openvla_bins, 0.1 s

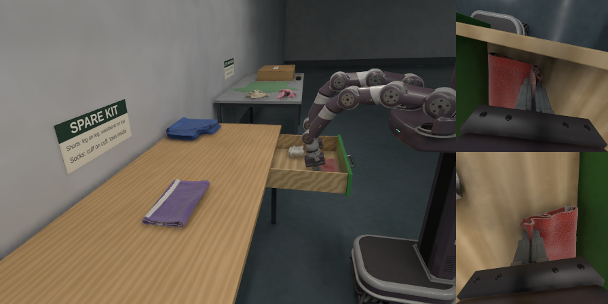R 521 46 1690, 29 91 30, 92 -19 -33, 8. L 467 127 1493, 29 90 31, -92 19 33, 9. Base. Camera 1401, -5 -92 -38

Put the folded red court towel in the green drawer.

127 128 128 128 128 128 12 127 129 128 128 129 127 15 128 128 128
